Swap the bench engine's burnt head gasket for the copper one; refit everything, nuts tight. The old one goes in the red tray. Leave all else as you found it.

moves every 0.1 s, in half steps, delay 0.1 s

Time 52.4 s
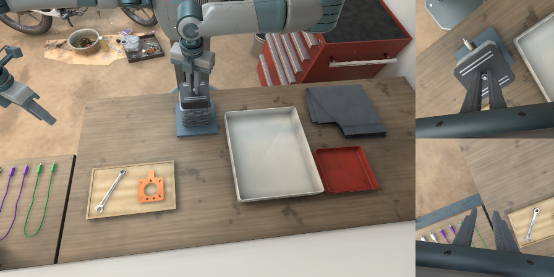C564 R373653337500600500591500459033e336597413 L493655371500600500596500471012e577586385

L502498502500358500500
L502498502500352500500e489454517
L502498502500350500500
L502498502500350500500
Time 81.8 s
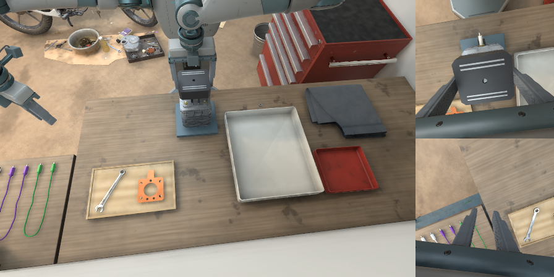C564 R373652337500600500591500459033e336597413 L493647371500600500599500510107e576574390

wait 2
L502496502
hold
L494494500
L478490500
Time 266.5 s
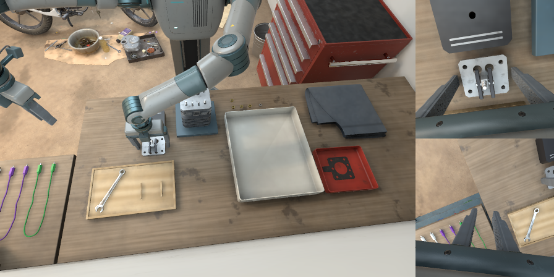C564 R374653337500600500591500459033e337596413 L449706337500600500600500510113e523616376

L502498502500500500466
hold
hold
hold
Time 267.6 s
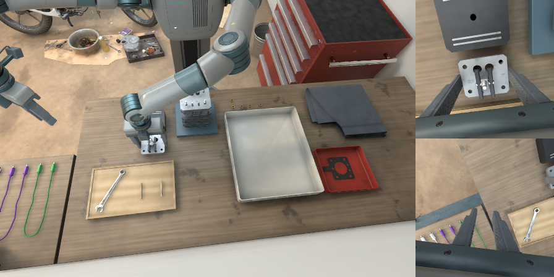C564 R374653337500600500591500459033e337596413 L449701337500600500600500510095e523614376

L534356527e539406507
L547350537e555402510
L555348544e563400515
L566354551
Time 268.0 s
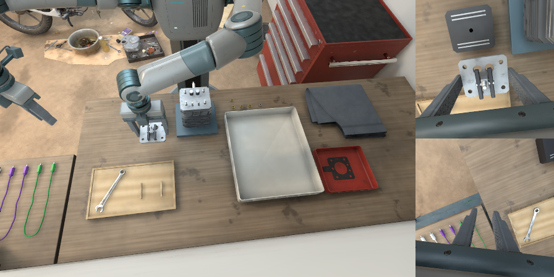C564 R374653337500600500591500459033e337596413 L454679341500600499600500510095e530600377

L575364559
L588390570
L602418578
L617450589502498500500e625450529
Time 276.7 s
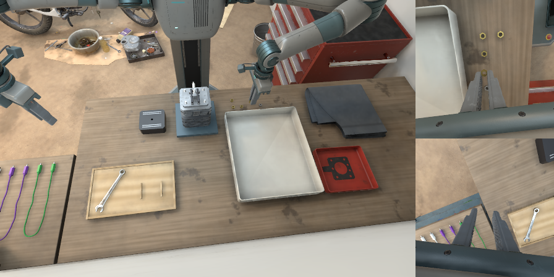C564 R374652337500600500591500459033e337596413 L556694389500600500480500598012e631601420

L403384461500442500500e417412440
L386392454500440500500e401414431
L378396451500440502500e389418432
L376398449500438502500e385420439
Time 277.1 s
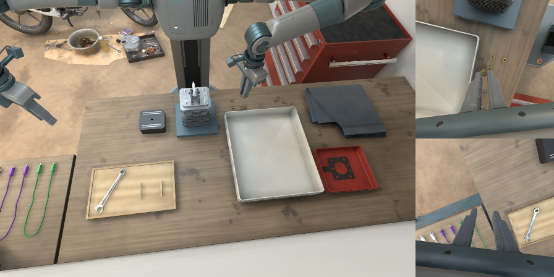C564 R374653337500600500591500459033e337596413 L540675383501600500450500587012e619586412

L376398449498438502500e382422449
L376402449498440500500e378426455
L378408451498442500500e377432461
L384424453498444502500e381446465
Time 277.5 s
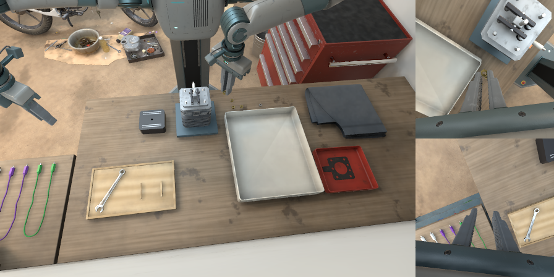C564 R374653337500600500591500459033e337596413 L520659374501600500424500565012e600573403

L405464463498454502500e403470467
L432504473498468502500e427494469
L463534485500482502500
L483542493
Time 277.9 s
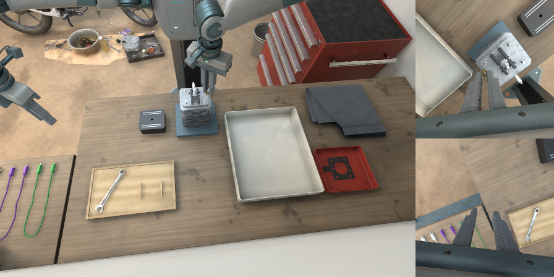C564 R373653337500600500591500459033e337596413 L505653368501600500410500544012e583566397

L496530500
L500516502498500500500
L502506504
hold
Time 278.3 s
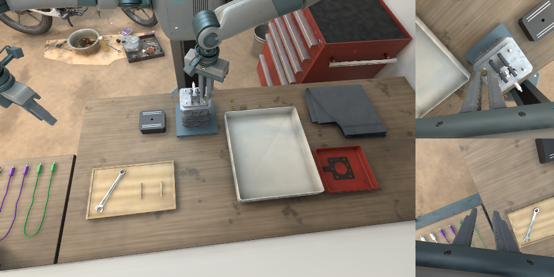C564 R374653337500600500591500459033e337596413 L503658367500600500409500542012e581568395

hold
hold
hold
L502502502
L502504502
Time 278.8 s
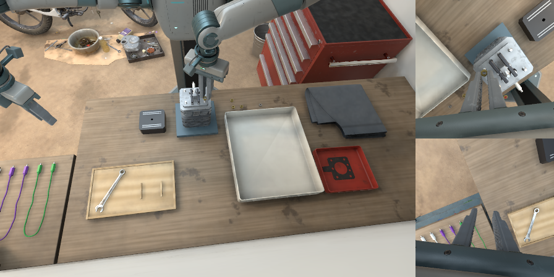C564 R374653337500600500591500459033e337596413 L504659367500600500409500542012e581568395

L502510502
L502514502
L502514502
L500510502
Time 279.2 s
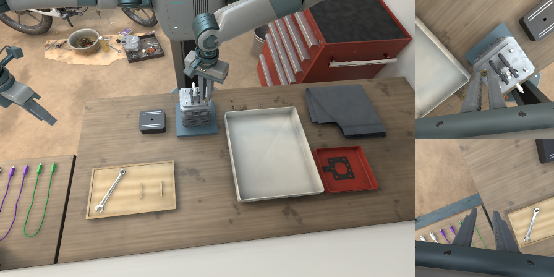C564 R374653337500600500591500459033e337596413 L504660367500600500409500542012e581569394

hold
L502502502
hold
hold
hold
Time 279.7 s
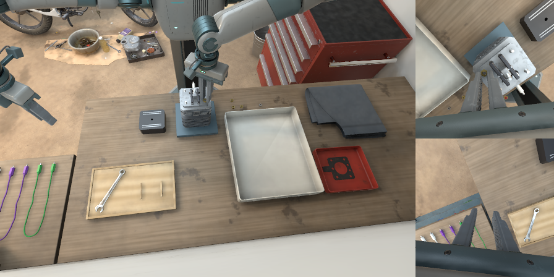C564 R374653337500600500591500459033e337596413 L504662367500600500409500542012e581570394

L502500504
L502502502
L502504502
L502504502
L502504502
L502502502500506500500
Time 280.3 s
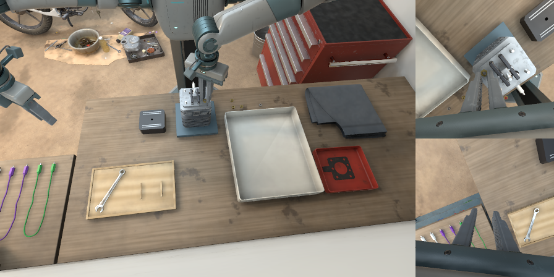C564 R374653337500600500591500459033e337596413 L504662367500600500409500542012e581570394

L504500500500546500500
L508500497500590500500e513532487
L508500495500626500500e517544483
L508500493500642500500e517548481
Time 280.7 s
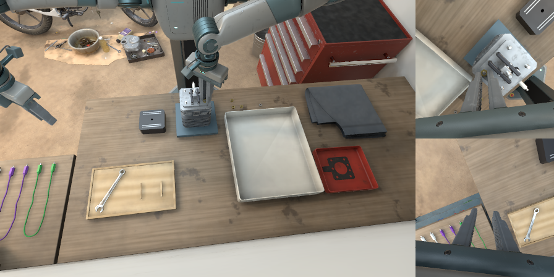C564 R374653337500600500591500459033e337596413 L504663367500600500419500559012e582573393

L506500494500646500500e514554479
L503500492500648500500
L501500492500648500500e509550481
L499500492500650500500e505546482
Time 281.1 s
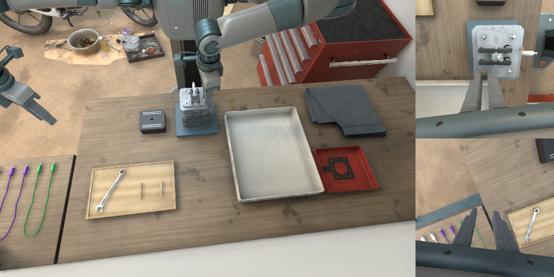C564 R374653337500600500591500459033e337596413 L505663366500600500476500597012e585580390

L497500492500650500500e503542484
L498500494500642500500e499540484
L498500496500602500500
L500500500500558500500
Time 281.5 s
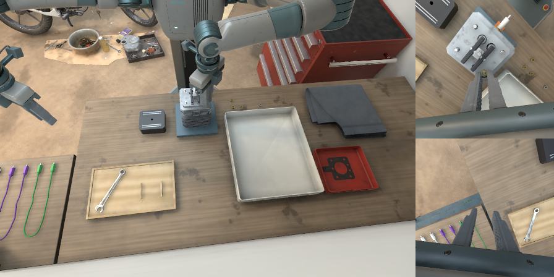C564 R374653337500600500591500459033e337596413 L504663364500600500556500583012e586587388

hold
L502500502
hold
hold
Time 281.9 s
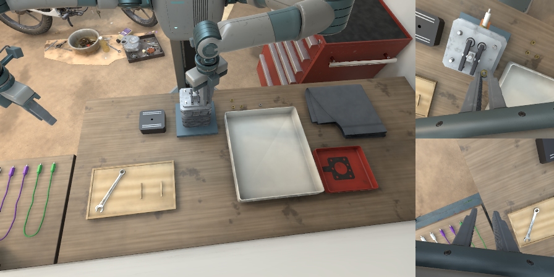C564 R374653337500600500591500459033e337596413 L504663363500600500581500559012e586589387

L504500504500454500510
L507498508500406500506
L507498510500370500500e497464512
L505496512498356500500
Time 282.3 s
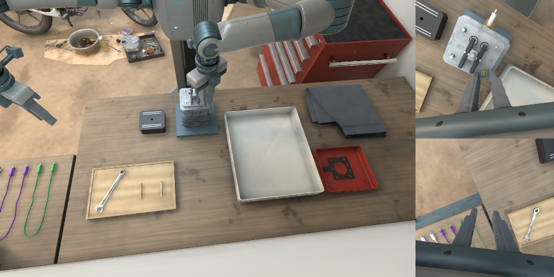C564 R374653337500600500591500459033e337596413 L504663364500600500568500573018e586588387

L503496514498352500500
L501498512498350500500
L499498512500350502500e487458515
L499498512500350502500e483454515
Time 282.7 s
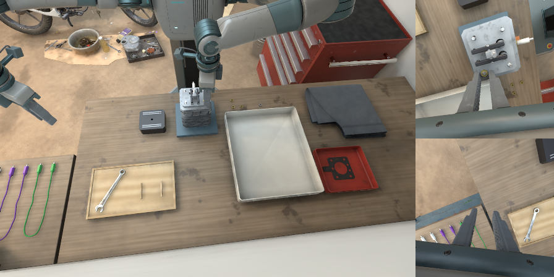C564 R374653337500600500591500459033e337596413 L505663365500600500493500600018e585581390

L497498510500350502500e479452516
L497498510500358500500e477456514
L496498506500396500500
L498498504500450500482
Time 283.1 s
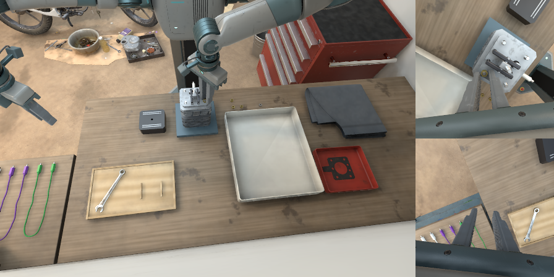C564 R374653337500600500591500459033e337596413 L504663367500600500422500562018e582573393

L504498500500524500500
L506498498500586500500
L508498495500626500500e519546483
L508498493498642500500e519548483
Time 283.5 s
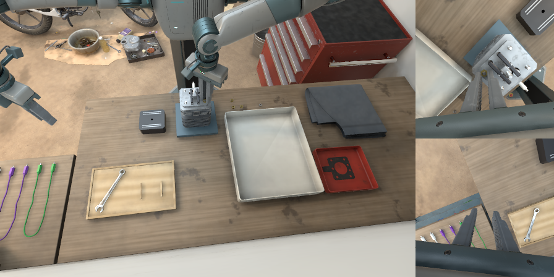C564 R374653337500600500591500459033e337596413 L504663367500600500419500558012e582573393

L506498494500648500500e515548483
L503498492500648500500
L501498492500648500500
L499498492500650502500e507546483
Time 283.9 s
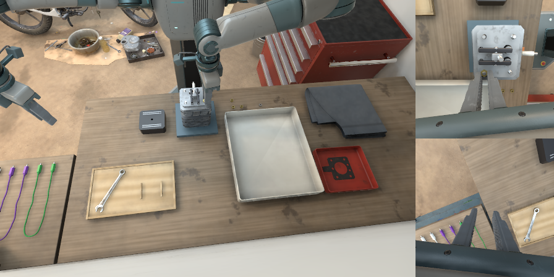C564 R374653337500600500591500459033e337596413 L505663365501600500486500599012e584580390

L497500492500650502500e503542484
L498498494500642500500
L498498496500602500500
L500498500500550500510
